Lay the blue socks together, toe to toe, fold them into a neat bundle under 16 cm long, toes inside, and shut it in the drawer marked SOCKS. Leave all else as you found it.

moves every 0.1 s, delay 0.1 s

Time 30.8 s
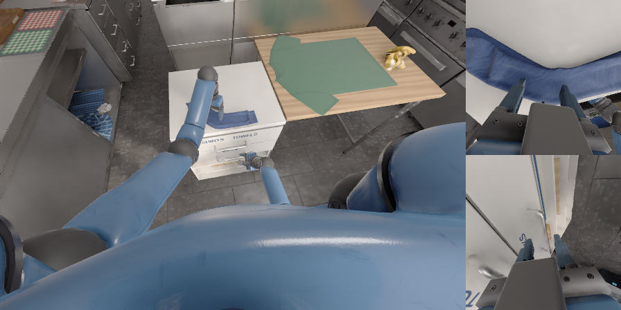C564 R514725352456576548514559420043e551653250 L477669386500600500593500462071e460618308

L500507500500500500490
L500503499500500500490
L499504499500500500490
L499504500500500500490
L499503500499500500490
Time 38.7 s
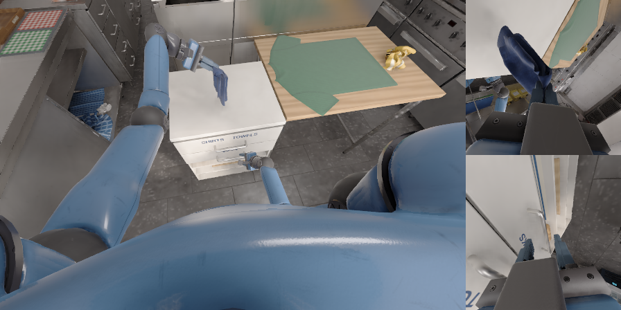C564 R514725352456576548514559420043e551653250 L484615407581558509550424542008e440596323

L500500500
hold
hold
L497504497500501500500
L493510494500503500500
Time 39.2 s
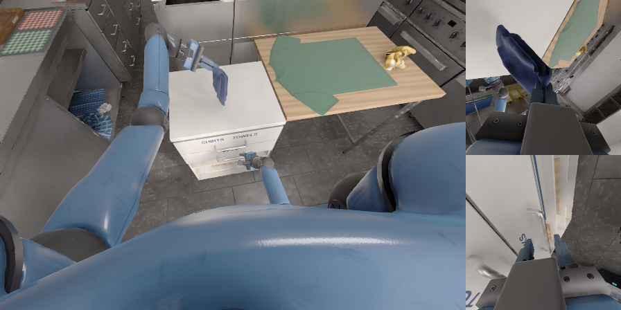C564 R514725352456576548514559420043e551653250 L484615407581557509549424541008e440596323

L487519490500505500500
L482526486500507499500
L477531482
L473531481500502500500
L473531480
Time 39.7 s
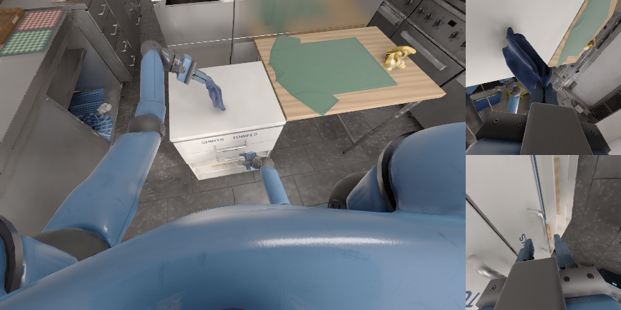C564 R514725352456576548514559420043e551653250 L475628399582557503552423537008e436602320

L473530480
L473531480
L473531480
L474532480
L474531481
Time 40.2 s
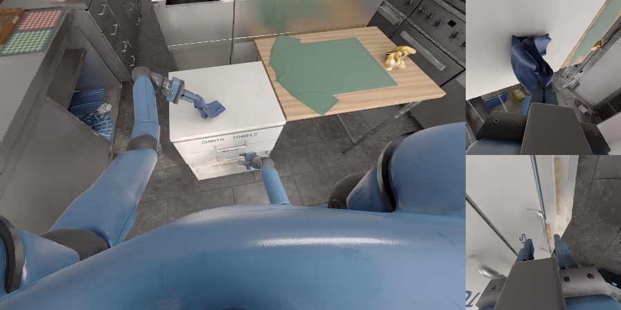C564 R514725352456576548514559420043e551653250 L458647388582557502552423537008e428618309

L475529481
L476527482
L478525484
L481522486
L485516490
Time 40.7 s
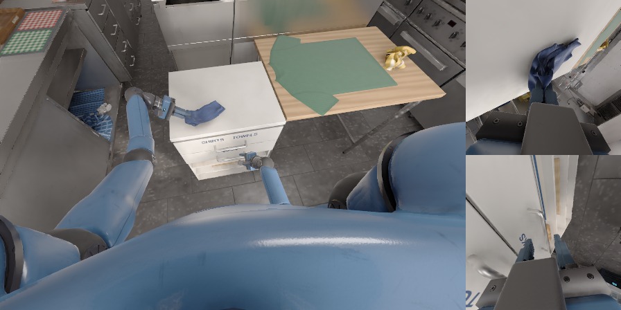C564 R514725352456576548514559420043e552653250 L446661379582557502552423537008e423624302

L490511493500500500520
L495506496
hold
L500499500
hold
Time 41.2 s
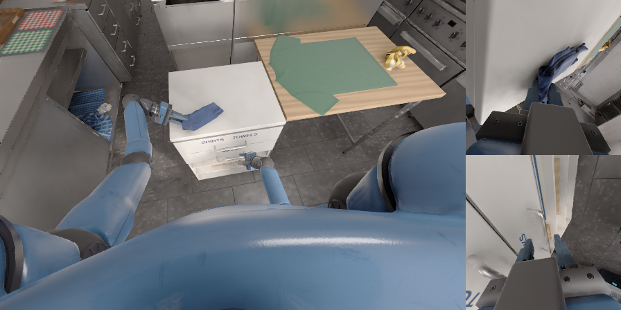C564 R514725352456576548514559420043e551653250 L443665377582557502552423537028e422625301

hold
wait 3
L495495500
L488490499
L480482499500500501500
L476478499499500502506
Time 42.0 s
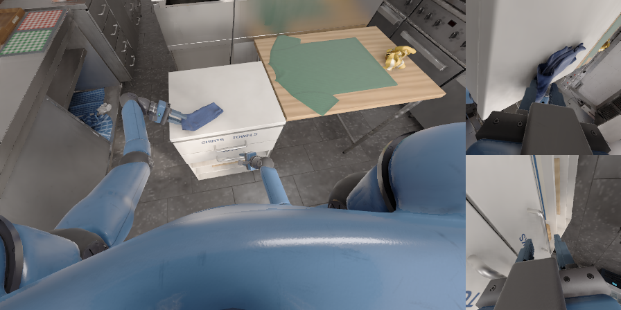C564 R514725352456576548514559420043e551653250 L440662377582557502552423537028e420624301

L483480502498499505500
L494486505497498510518
L510493508496497517500
L523498512495496523533
L530500514494494527500
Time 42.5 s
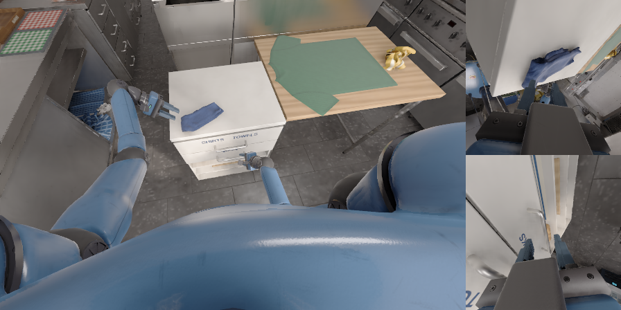C564 R514725352456576548514559420043e552653250 L436654380568573502565437543046e424622304

L532499515494493529523
L531499515495492530500
L530498515496492530511
L526497514498493526500
L522497511499494522504
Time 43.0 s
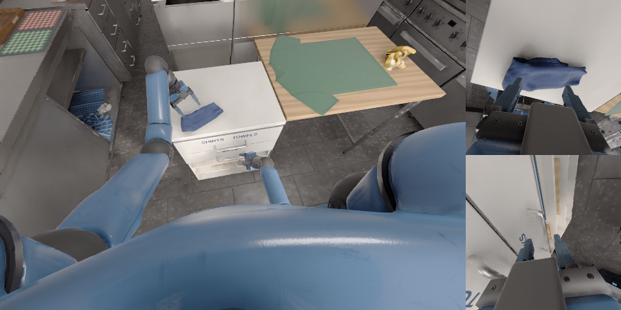C564 R514725352456576548514559420043e551653250 L453653388520598500580483557086e445617311

L515498507499496515500
L509498504500498509500
L503499502500499504500
hold
L499500500500500500500
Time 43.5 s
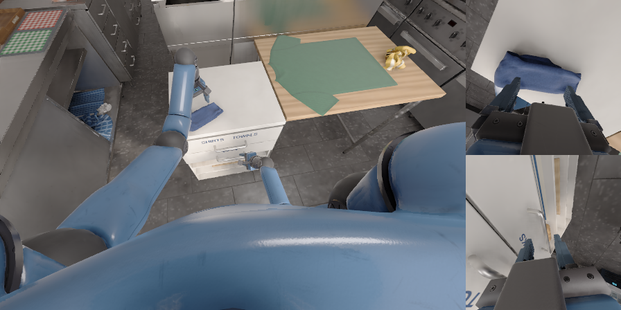C564 R514725352456576548514559420043e551653250 L459652391500600500579500562090e451613313

hold
R500500500 L500501499
R498504502 L500504498
R495509505 L499510496
R491518511 L498520493
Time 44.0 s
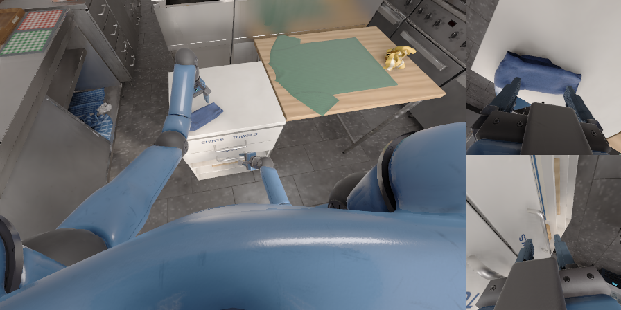C564 R513727353456576548514559420043e551653252 L459654390500600500579500562090e451615312

R488525515 L497528490500499500500
R487525515 L497528491
R489521512 L498524493
R492516509 L499517496
R495510506500500499460 L500511498500500500490
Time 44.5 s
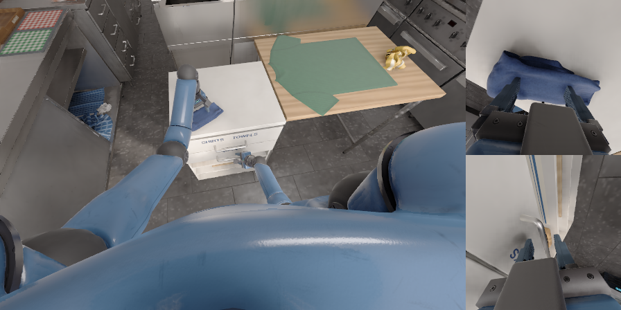C564 R507739360456576548514559420043e548653266 L458667386500600500578500562090e451621307

R497504503500500499460 L500506499500500500490
R499501500500500500460 L500504499500500500490
R500501500500500500466 L500504499499500500490
L500504500499500500490
R500501500 L500504500500500499490
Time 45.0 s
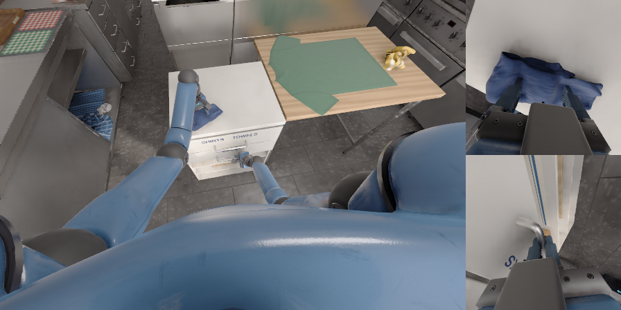C564 R506741361457576549514559421012e548653268 L457669386499600500578500562080e450621308

L500503499500500499490
hold
L500504500499500500490
L500504500499500500490
L500504500500500500490
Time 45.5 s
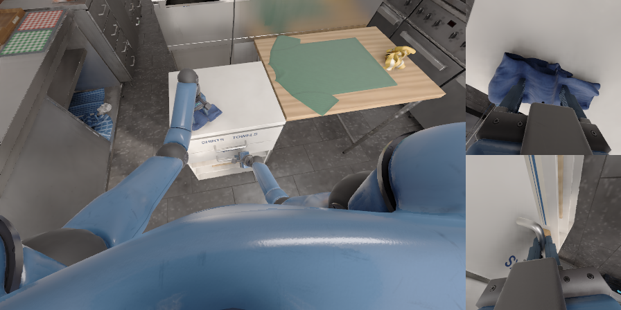C564 R506740361457576549514559421012e548653268 L457668386500600500578500562071e450621308

hold
L500504499500500500490
L500504499499500500490
L500504500499500500490
L500503500500500500490
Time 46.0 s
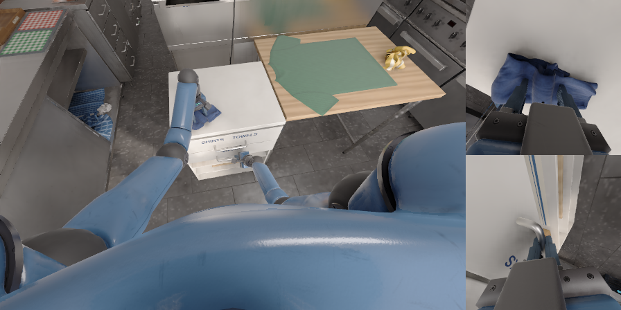C564 R506740361457576549514559421012e548653268 L457668386500600500578500562053e450622308

L500503500500500500490
L500504500500500500490
L500504500500500500490
L500504499499500500490
L500504499499500500490
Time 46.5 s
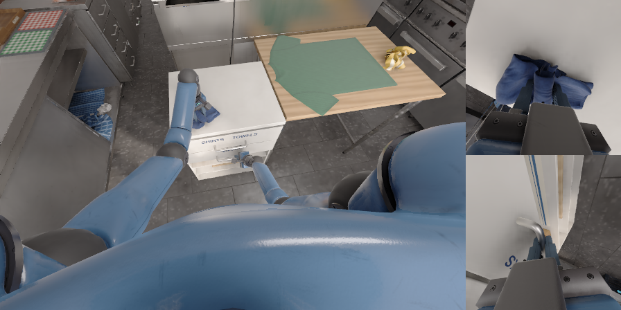C564 R506740361457576549514559421012e548653268 L457668386500600501578500562041e450621308

L500504499500500500490
hold
L500504500499500500490
L500504500499500500490
L500504500500500499490
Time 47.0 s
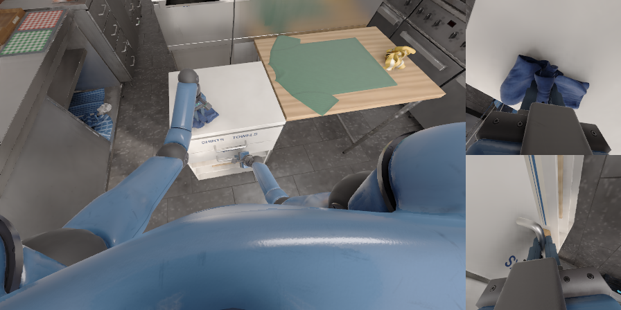C564 R506740362457576549514559421012e548653268 L457668386499600500578500563023e450621308

L500504499500500499490
L500504499499500500492
L500504500499500500492
L500504500500500500493
L500504499500500500493
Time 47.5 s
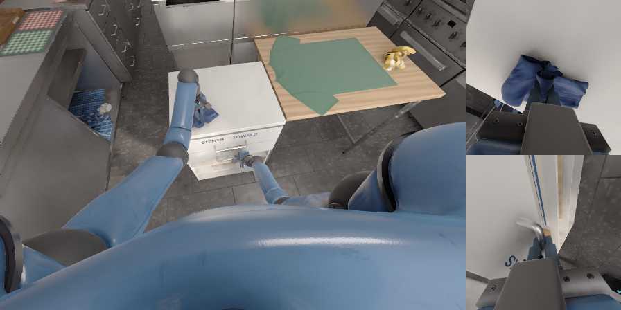C564 R506740361457576549514559421012e548653268 L457668386500600500578500562014e450622307

L500504499499500500493
hold
hold
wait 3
R501501497
R502501492
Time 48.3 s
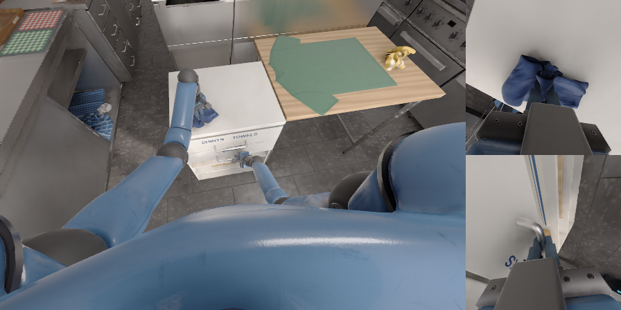C564 R506740361457576549514559421012e548653268 L457668386500600500578500562014e450621308

R503501483
R505501472499500500500
R508501458
R509501452
R509501454 L500500498
